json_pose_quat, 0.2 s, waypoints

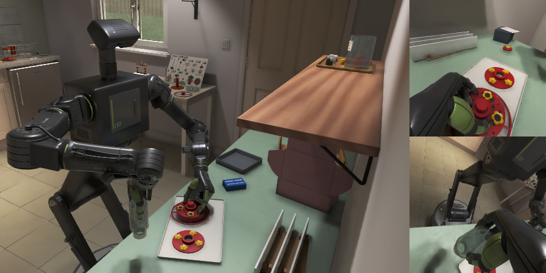R 405 -284 178, 1 -1 -100, -82 57 -1, 47, tips 15 17 124, 21 79 125, 4 80 126, -13 71 121, -27 74 109. L 426 -18 44, -14 -62 -77, -98 22 0, 37, tips 15 -11 124, 15 -82 126, 6 -43 74, -9 -40 66, -21 -39 60. Base. Camera 945 -851 741, -46 80 -39, 86 51 4
{"right": {"position": [0.405, -0.284, 0.178], "rotation": [0.000, -0.463, 0.886, -0.005], "gripper": 0.047, "thumb": [0.015, 0.017, 0.124], "index": [0.021, 0.079, 0.125], "middle": [0.004, 0.080, 0.126], "ring": [-0.013, 0.071, 0.121], "little": [-0.027, 0.074, 0.109]}, "left": {"position": [0.426, -0.018, 0.044], "rotation": [0.266, 0.588, -0.734, 0.212], "gripper": 0.037, "thumb": [0.015, -0.011, 0.124], "index": [0.015, -0.082, 0.126], "middle": [0.006, -0.043, 0.074], "ring": [-0.009, -0.040, 0.066], "little": [-0.021, -0.039, 0.060]}, "base": [0.000, 0.000, 0.000]}

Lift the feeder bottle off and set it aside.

{"right": {"position": [0.405, -0.284, 0.177], "rotation": [0.000, -0.464, 0.886, -0.005], "gripper": 0.033, "thumb": [0.018, 0.057, 0.110], "index": [0.021, 0.054, 0.120], "middle": [0.005, 0.063, 0.121], "ring": [-0.013, 0.069, 0.121]}, "left": {"position": [0.419, -0.018, 0.053], "rotation": [0.265, 0.587, -0.734, 0.214], "gripper": 0.035, "thumb": [0.015, -0.012, 0.124], "index": [0.015, -0.083, 0.126], "ring": [-0.010, -0.040, 0.065]}}
